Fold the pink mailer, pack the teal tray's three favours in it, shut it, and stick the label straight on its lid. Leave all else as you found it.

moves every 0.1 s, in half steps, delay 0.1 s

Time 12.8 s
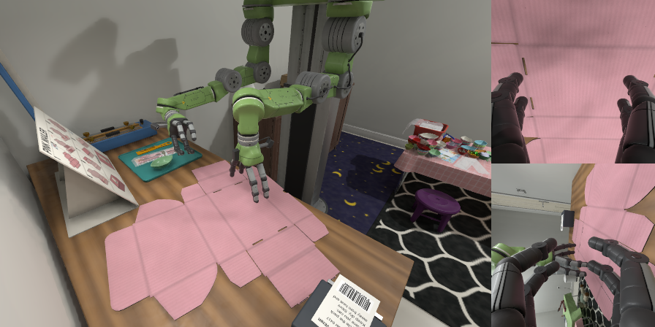C532 R455591421548524416473596512040t518472647i518528647m482528647r482472647e488559523 L506613394500600500552500415126t518574647i518426647m482426647r482574647e565550452

R522528509497498538500 L509504400492500521500
R522526509497500538500 L512502400491500522500
R522528512497498535500 L511502403491500522500
R521528511497498535500 L509500403489500521500
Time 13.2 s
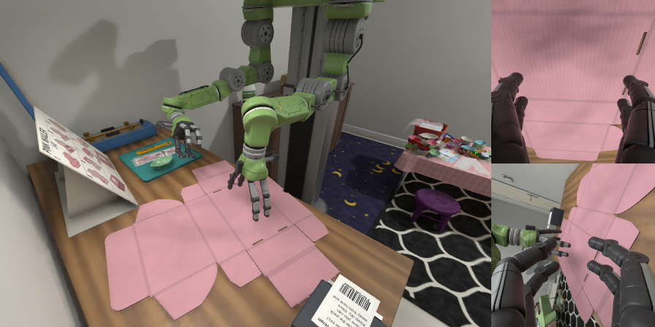C532 R457597422542534416450586510040t518472647i518528647m482528647r482472647e494559526 L506613375486599497552504414126t518574647i518426647m482426647r482574647e565554442

R521530511496498537500 L507500401489500521500
R521530511496498537500 L509500403491500522500
R521528511496498537500 L510500404491500522500
R521530511497498535500 L510502410489498521500
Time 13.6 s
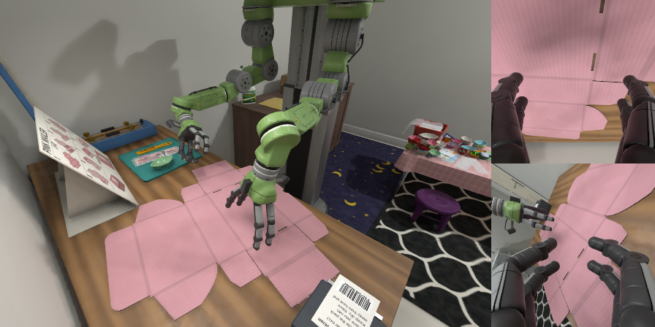C532 R461603423533542415429570508040t518472647i518528647m482528647r482472647e501562530 L505614353472596492550508414126t518574647i518426647m482426647r482574647e565552429

R519530509496498534500 L503514435491498517500
R515530508496498531500 L495522462492500510500
R501534501496498522500 L491532484496500504500
R487538495498498515500 L492534500
